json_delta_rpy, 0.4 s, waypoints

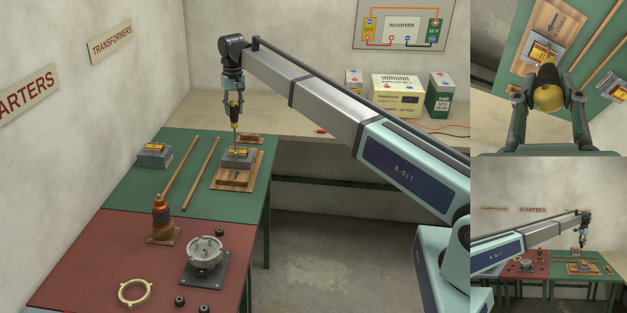R 681 -647 274, 0 0 -100, 86 50 0, 33. Base. Camera 388 666 890, 19 -84 -51, -98 -20 -3

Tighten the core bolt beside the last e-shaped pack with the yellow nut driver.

{"arm": {"position": {"x": -0.5, "y": -0.1, "z": -6.2}, "rotation": {"roll": 0.0, "pitch": 0.0, "yaw": -0.1}, "grip": 0.00}, "base": {"forward": 0.1, "left": 0.0, "turn_left": 0.0}}
